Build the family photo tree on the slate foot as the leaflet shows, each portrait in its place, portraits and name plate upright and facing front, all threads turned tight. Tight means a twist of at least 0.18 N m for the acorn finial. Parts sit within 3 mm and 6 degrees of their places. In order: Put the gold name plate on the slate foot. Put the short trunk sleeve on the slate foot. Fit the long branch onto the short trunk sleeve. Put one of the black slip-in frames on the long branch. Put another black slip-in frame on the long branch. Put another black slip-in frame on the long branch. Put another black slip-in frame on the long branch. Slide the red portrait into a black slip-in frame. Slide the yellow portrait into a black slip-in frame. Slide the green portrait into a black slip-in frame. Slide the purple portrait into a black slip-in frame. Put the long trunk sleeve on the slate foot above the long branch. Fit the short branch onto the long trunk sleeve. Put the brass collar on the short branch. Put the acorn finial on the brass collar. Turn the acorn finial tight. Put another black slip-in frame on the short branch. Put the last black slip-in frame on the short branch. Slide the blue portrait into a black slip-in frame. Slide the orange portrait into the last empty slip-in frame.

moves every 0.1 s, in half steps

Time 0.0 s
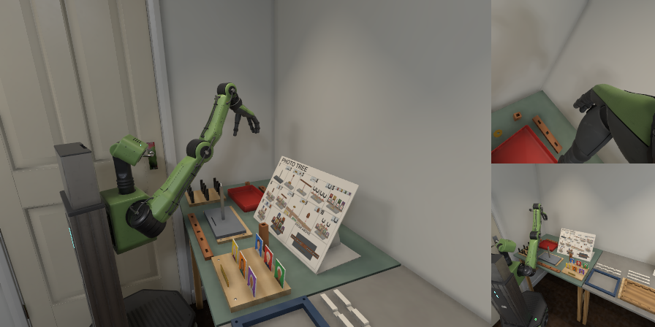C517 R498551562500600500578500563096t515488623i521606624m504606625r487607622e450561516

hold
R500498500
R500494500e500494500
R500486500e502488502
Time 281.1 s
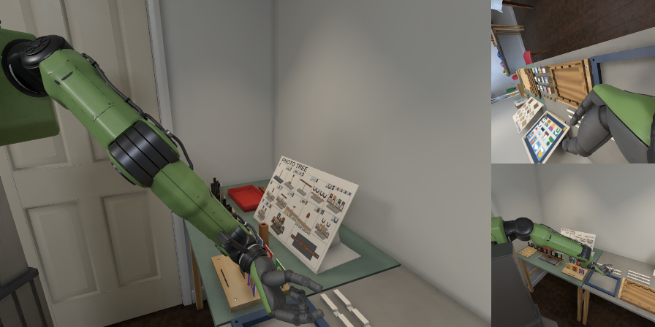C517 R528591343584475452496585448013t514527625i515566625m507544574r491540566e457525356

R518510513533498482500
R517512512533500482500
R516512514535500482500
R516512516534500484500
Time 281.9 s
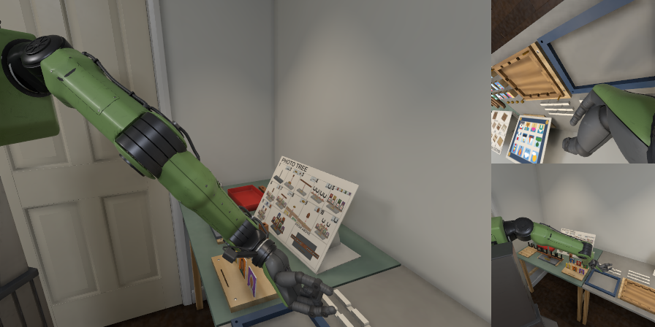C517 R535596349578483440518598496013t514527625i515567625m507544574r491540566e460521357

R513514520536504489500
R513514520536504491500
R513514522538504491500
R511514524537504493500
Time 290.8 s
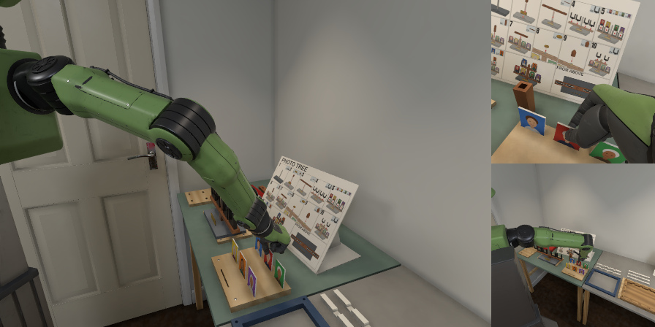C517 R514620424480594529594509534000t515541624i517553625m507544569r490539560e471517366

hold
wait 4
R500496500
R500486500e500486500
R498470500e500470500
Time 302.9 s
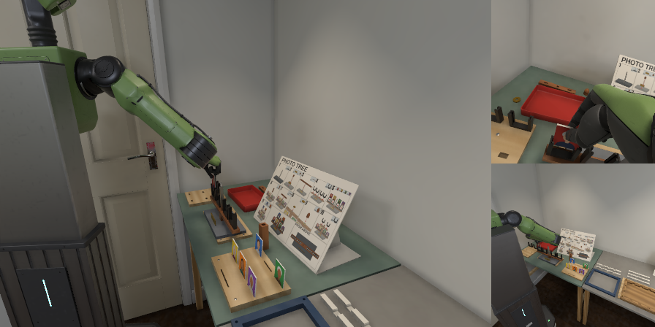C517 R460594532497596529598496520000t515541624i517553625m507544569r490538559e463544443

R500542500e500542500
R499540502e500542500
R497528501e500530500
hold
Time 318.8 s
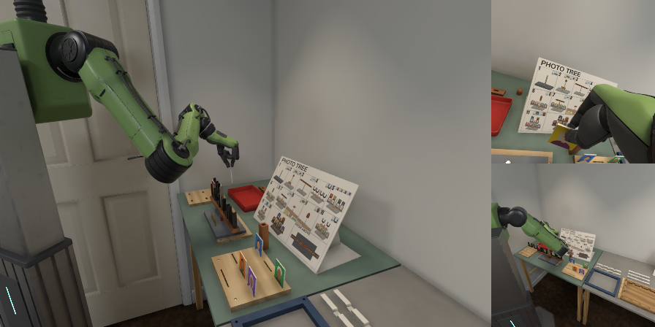C517 R483567485508599512600492499000t515539624i517552625m507544570r490538560e451541408

R498500504 B500500564
B500500564
B500500558
B500500546
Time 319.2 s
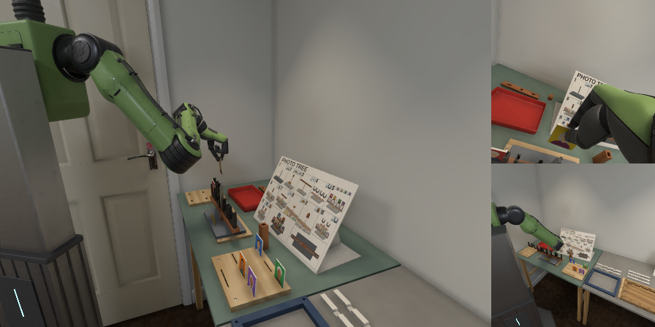C517 R470567508506599513598492517000t515539624i517552625m507544570r490538560e454541426

B500500529
hold
R502500499
hold
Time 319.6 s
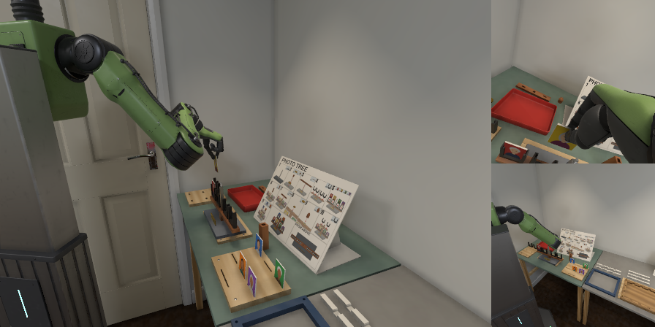C517 R466567514506599513597492523000t515539624i517552625m507544570r490538560e454541431

R501500498
hold
hold
hold
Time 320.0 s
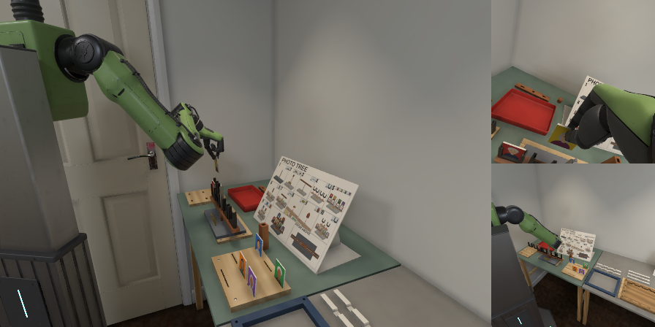C517 R467567513506599513597491522000t515539624i517552625m507544570r490538560e454541430

R500506500e500506500
R500522500e500522500
R500538500e500536500
R500542500e500544500
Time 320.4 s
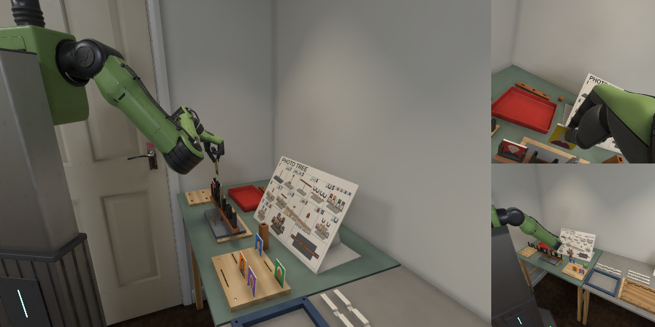C517 R467571513506599513597492522000t515539624i517552625m507544570r490538560e454545430

R498538499e499542502
R498524499e499530502
hold
hold
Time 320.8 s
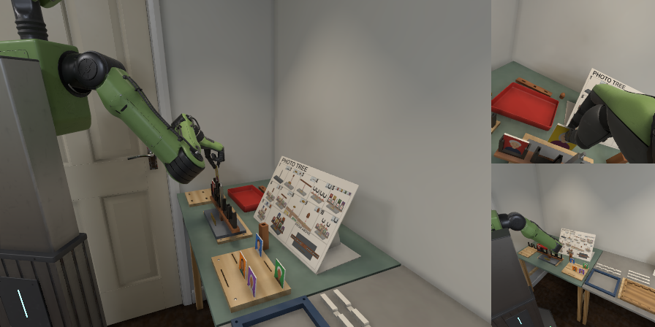C517 R467577513506599513597491522000t515539624i517552625m507544570r490538560e454551430

hold
hold
R502516501501500502500
R501530502503500505500
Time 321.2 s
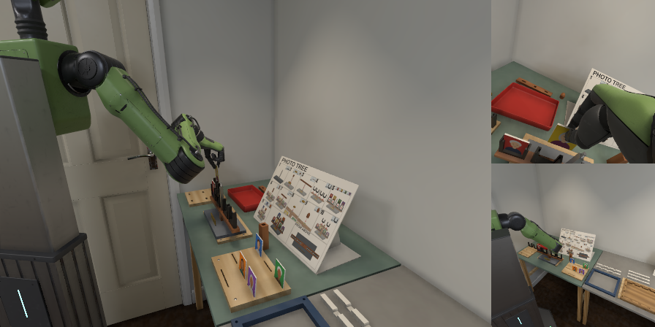C517 R467578513505599513597492522000t515539624i517552625m507544570r490538560e454551430

R500540500503500505500
R500540500505500505500
R501532498503500505500
R501522498503500503500
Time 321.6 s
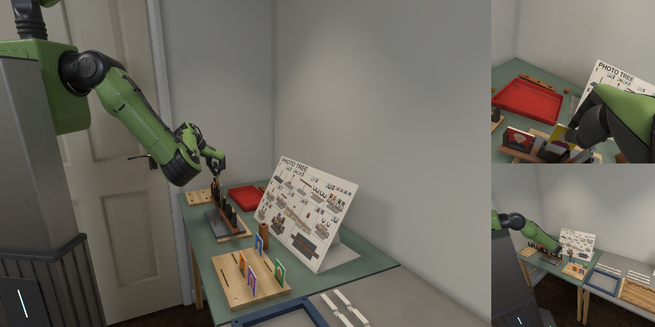C517 R467586513501599516597495522000t515539624i517552625m507544570r490538560e452552427

R498512499
hold
hold
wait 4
R500504500499502502500
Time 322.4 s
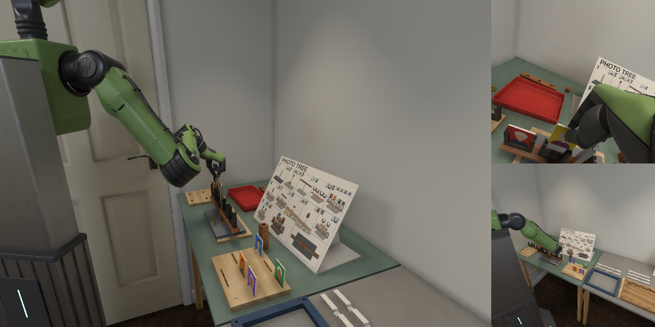C517 R467587513501599517597496522000t515539624i517552625m507544570r490538560e452552426

R502510501
R502510501498502501500
hold
R500504500500500500500
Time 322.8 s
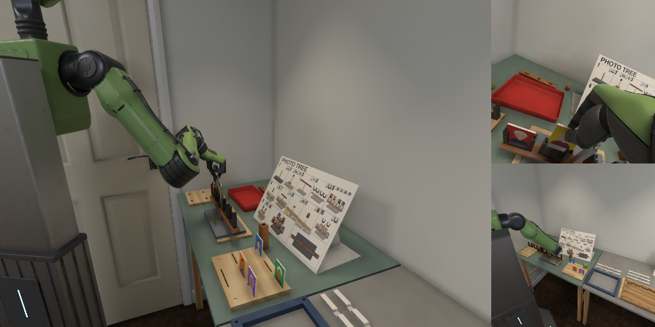C517 R467589513500599516598497521000t515539624i517552625m507544570r490538560e451553427

R502506501
R502510501
R500512500499500502500
hold
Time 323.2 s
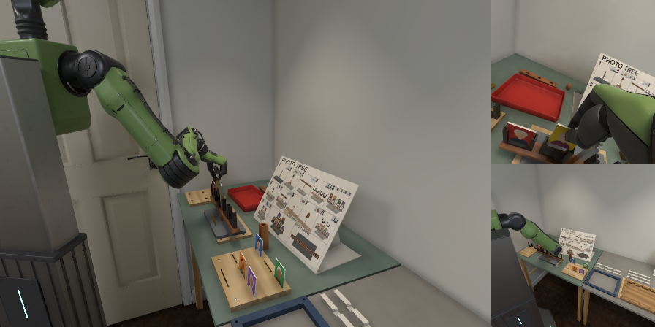C517 R467591513499599516598498521000t515539624i517552625m507544570r490538560e451553426

hold
R500500500
hold
hold
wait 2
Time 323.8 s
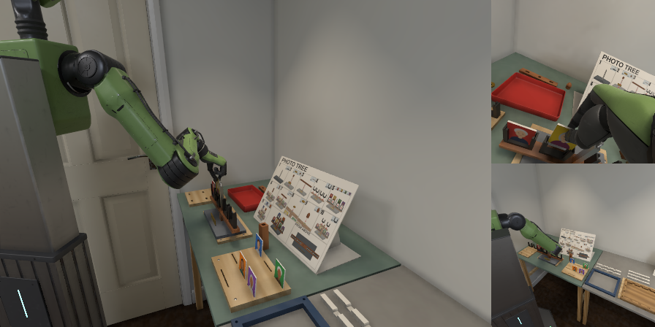C517 R467591513499599516598498521000t515539624i517552625m507544570r490538560e451553426

R500506500e500506500
R500520500e500520500
R498536499e500536500
R498544501e500544500
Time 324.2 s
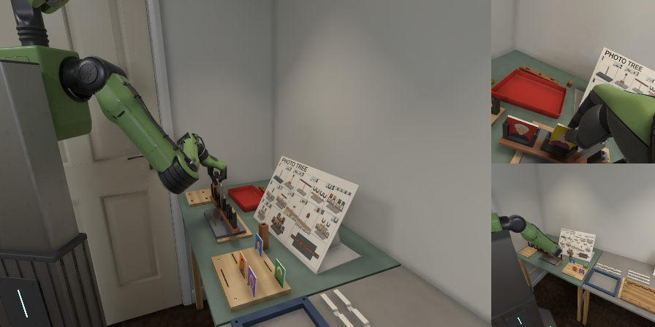C517 R467597513499599516598498521000t515539624i517552625m507544570r490538560e451557426

R499542502e500544500
R499532502e502536501
hold
hold
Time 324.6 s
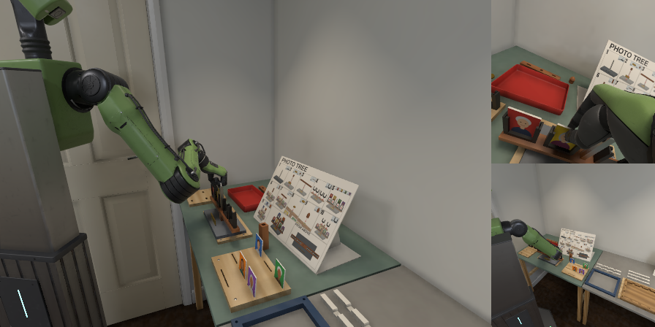C517 R467602513499599516598498521000t515539624i517552625m507544570r490538560e451564426

hold
hold
hold
Rt501506498i501494498
Rt500499500i500499500
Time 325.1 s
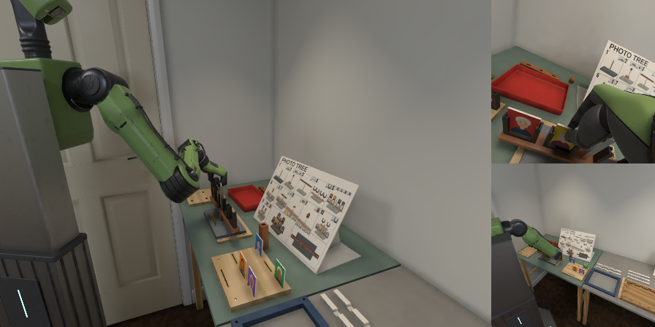C517 R467602513499599516598498521000t515539624i517552626m507544570r490538560e451564426

Rt500498500i500501500
Rt500497500i500502500
Rt500497500i499504500
Rt500493500i499510500m500500501r500500502
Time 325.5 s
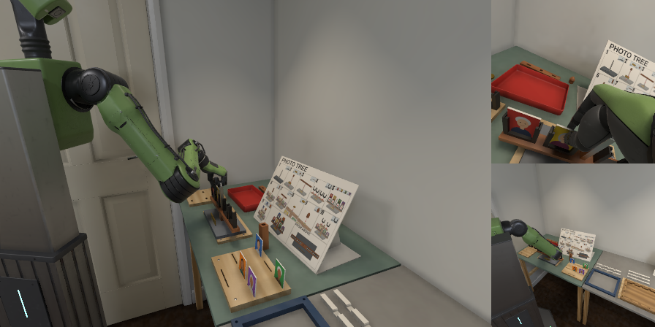C517 R467602513499599516598498521000t515535624i516556626m507544570r490538560e451564426

Rt500491500i498512500m500500503r500501504
Rm500500502r500501504
Rm500500502r500501504
Rm500500502r500501503
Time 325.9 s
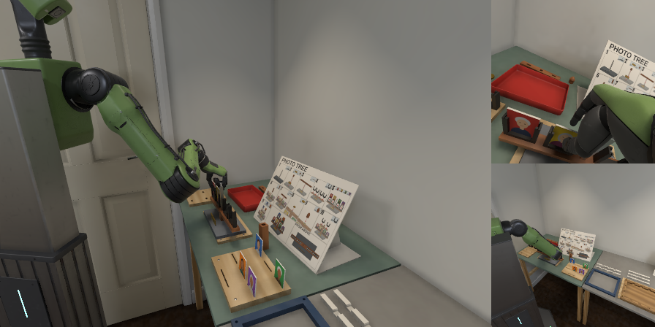C517 R467602513499599516598498521013t515527624i515566626m507544573r490539565e451564426

hold
hold
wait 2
R498488499499500498500
R499464498497502495500
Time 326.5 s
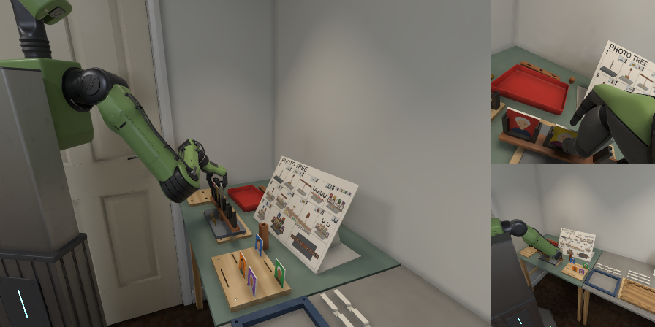C517 R467601513499599515598498521013t515527624i515567626m507544574r490540566e451564426

R499436498496502491500
R498412499493502488500
R518424494493504486500
R554466481499508481500
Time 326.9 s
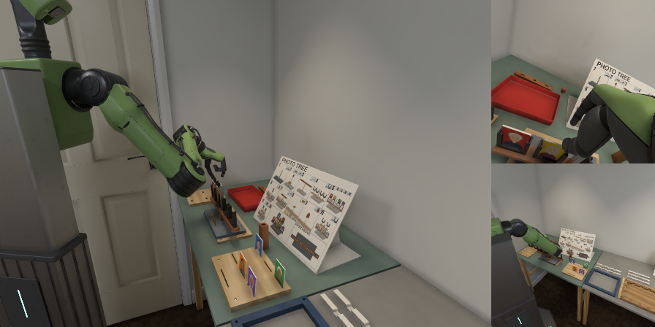C517 R469586512508599512598490519013t515527624i515567626m507544574r490540566e456561431

R582506470503506480500
R590530463507502481500
R588540463508498486500
R584544464509492490500
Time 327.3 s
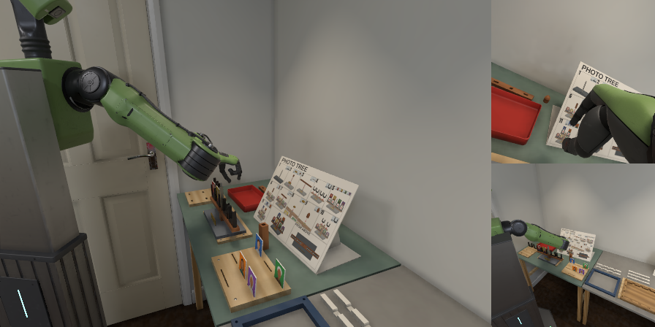C517 R487591506521597515596477516013t515527624i515567626m507544574r490540566e468544421

R577544464508488494500
R567544464506484502500
R554542467504482507500
R541540471501482513500
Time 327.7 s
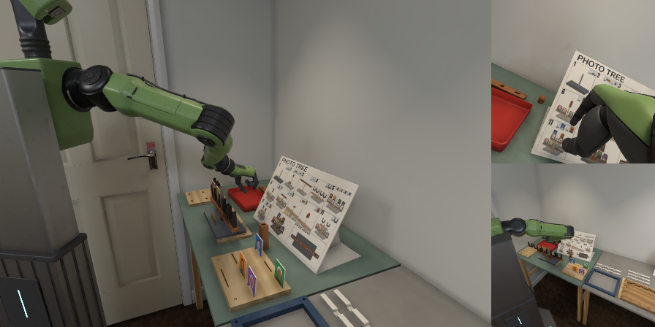C517 R502600498519596522593476526013t515527624i515567626m507544574r490540566e479520420

R525536475498486516500
R514530479496490515500
R506520485497494512500
R502510492498496506500
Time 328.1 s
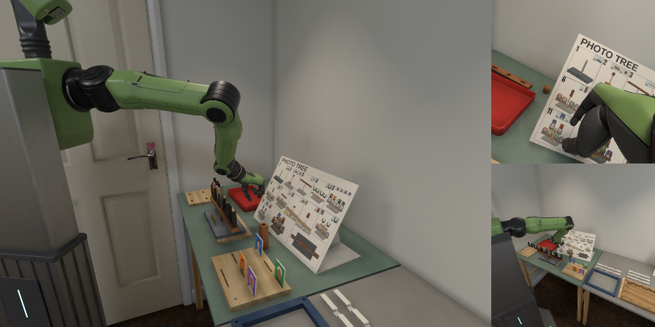C517 R506606495508597522593485534013t515527624i515567626m507544574r490540566e483508426

hold
hold
hold
hold
hold
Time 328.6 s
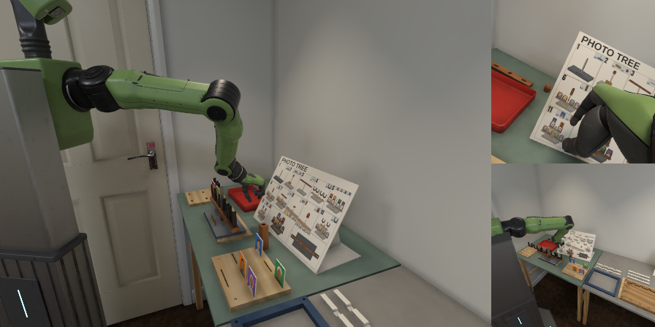C517 R506607494506598521593487535013t515527624i515567626m507544574r490540566e483508427

R498488499e503482511
R498472499e503464511
R500458500500500500500e503452511
R499454498e502450507
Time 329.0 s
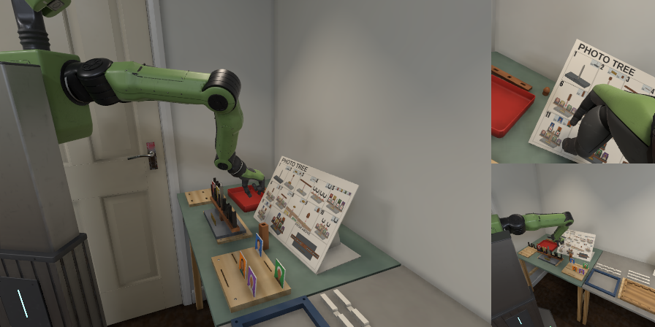C517 R506600494506598521593487535013t515527624i515567626m507544574r490540566e484501429

R499458498e500462494
R500472500e498478491
Re499492498
hold
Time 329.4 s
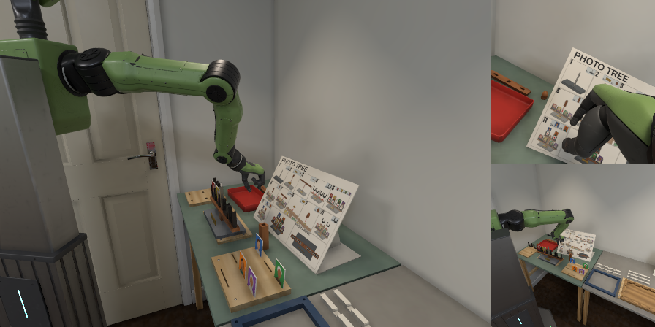C517 R506596494506598521593487535013t515527624i515567626m507544574r490540566e484496428

hold
hold
hold
B500500497
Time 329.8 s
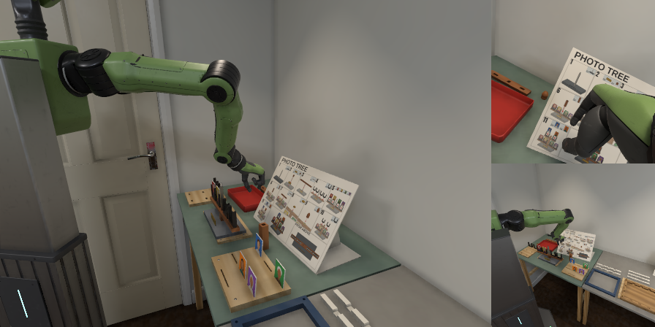C517 R506596494506598521593487535013t515527624i515567626m507544574r490540566e484496428

B500500484
B500500466
R501500496 B500500450
B500500443
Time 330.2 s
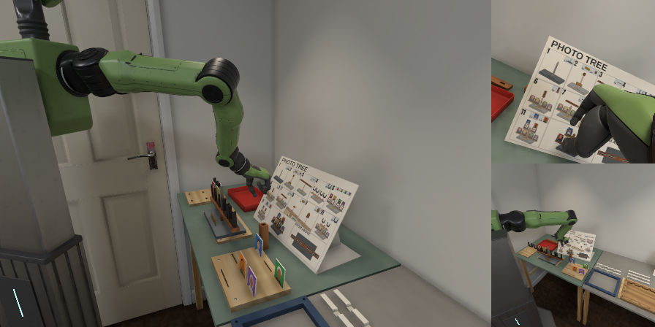C517 R512596478508598520596487524013t515527624i515567626m507544574r490540566e483496417

B500500445
R498498500500500500500 B500500458
B500500477
hold
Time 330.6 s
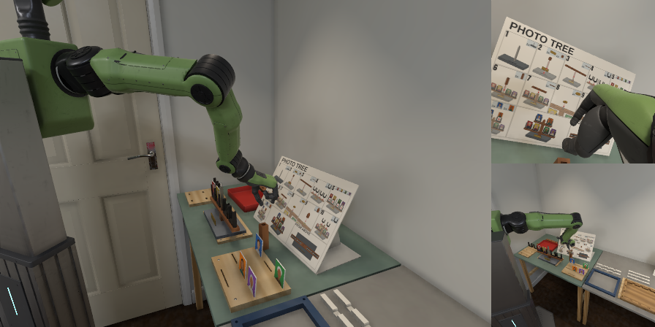C517 R516596460510598519598487514013t515527624i515567626m507544574r490540566e480495402

R500500504
hold
hold
hold
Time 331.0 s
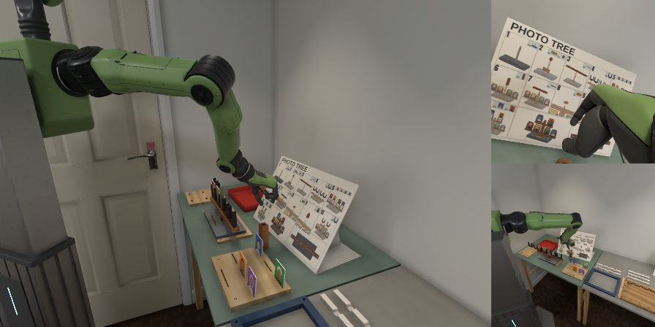C517 R516596461510598519598487514013t515527624i515567626m507544574r490540566e480496402

R512510491502498504500
R527522481502496508500
R539532466503494512500
R544534452505492514500
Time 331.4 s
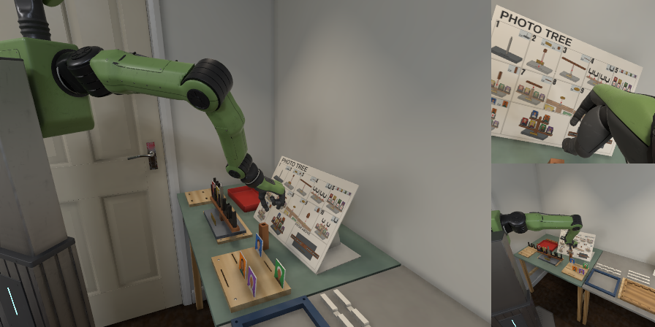C517 R521601456503598521598494518013t515527624i515567626m507544574r490540566e479498399

R545534442507492514500
R539528438507492514500
R533524433509492514500
R527520427509490514500
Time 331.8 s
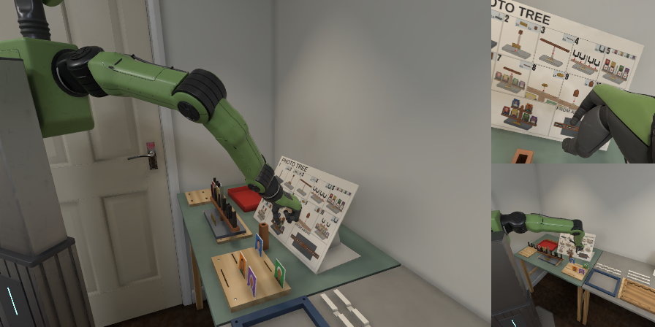C517 R528606444492596526597502523013t515527624i515567626m507544574r490540566e475503393

R519516421509490514500
R511510418509490512500
R504506416509492512500
R494500414511492513500
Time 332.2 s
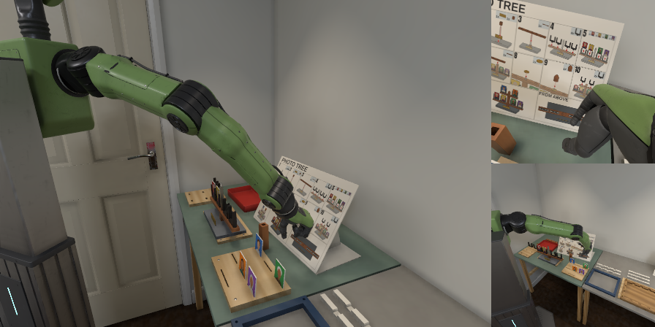C517 R531609425479592533595511531013t515527624i515567626m507544574r490540566e471509388

R486496411511490512500
R480492413512490511500
R475490423512492509500
R475488437510494508500
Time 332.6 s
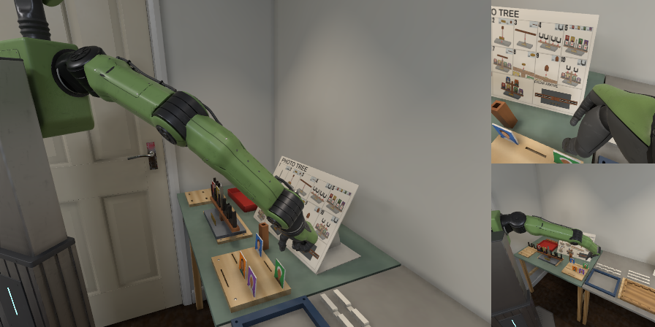C517 R526607407470587539591515538013t515527624i515567626m507544574r490540566e466514385

R478490455508496506500
R485492469506496504500
R491496486
hold
